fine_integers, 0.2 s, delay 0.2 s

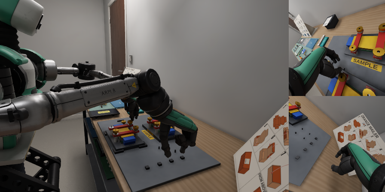R 465 -361 147, 2 0 -100, 100 1 2, 17, tips 15 24 124, 15 69 126, 6 44 74, -10 40 66, -21 39 60. L 508 82 83, 1 -2 -100, -65 -76 0, 21, tips 15 -31 124, 24 -67 125, 6 -67 125, -10 -40 64, -22 -40 58. Base. Camera 212 -714 400, 40 89 -23, 91 -41 1
46531,-36056,14678,22057,22189,169,1696,1515,2450,12445,1495,6939,12559,599,4354,7384,-978,4023,6581,-2133,3933,5955,50813,8227,8322,29389,-10753,316,2085,1532,-3105,12358,2358,-6716,12513,605,-6665,12477,-965,-4016,6439,-2151,-3982,5802,0,0,0

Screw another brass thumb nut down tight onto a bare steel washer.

46424,-36093,14617,22064,22193,173,1724,1502,2456,12448,1557,6845,12551,577,4390,7365,-985,4070,6623,-2066,3943,5893,49526,5478,8286,29402,-10767,309,3095,1462,-2333,12452,2392,-6960,12561,583,-6885,12561,-965,-4016,6639,-2150,-3991,5858,0,0,0
